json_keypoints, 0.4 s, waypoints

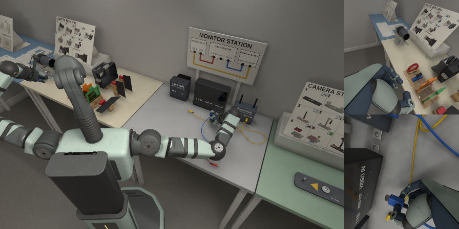R 429 -566 58, 87 47 -15, -10 -12 -99, 3, tips 15 26 91, 17 46 92, 5 38 53, -9 37 47. L 472 332 315, 44 -60 -67, -54 -77 33, 11, tips 15 -23 91, 15 -56 92, 5 -37 62, -8 -33 56. Base. Camera -449 -289 955, 70 -3 -71, -3 -100 1
{"right": {"points": [325.1, -622.6, 75.6, 430.6, -564.6, 69.6, 428.3, -567.4, 46.7], "thumb": [14.9, 26.5, 90.7], "index": [16.8, 46.4, 91.7], "middle": [5.5, 38.1, 52.6], "ring": [-8.9, 36.5, 47.2]}, "left": {"points": [418.7, 403.3, 395.0, 463.6, 319.6, 320.1, 480.4, 343.7, 309.7], "thumb": [14.9, -22.5, 90.7], "index": [14.8, -55.7, 91.5], "middle": [5.0, -36.7, 62.3], "ring": [-8.5, -33.5, 55.8]}, "base": [0.0, 0.0, 0.000]}

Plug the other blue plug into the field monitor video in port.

{"right": {"points": [341.4, -644.7, 56.5, 451.9, -596.7, 54.6, 449.4, -596.1, 34.5], "thumb": [17.0, 37.5, 85.6], "index": [17.5, 36.8, 85.8], "middle": [5.5, 38.1, 52.5], "ring": [-8.9, 36.6, 47.3]}, "left": {"points": [419.0, 403.1, 394.9, 463.8, 319.3, 319.9, 480.7, 343.5, 309.5], "thumb": [14.9, -22.6, 90.7], "index": [14.8, -55.6, 91.5], "middle": [5.5, -36.2, 62.4], "ring": [-8.5, -33.5, 55.7]}, "base": [-0.1, -0.1, 0.000]}
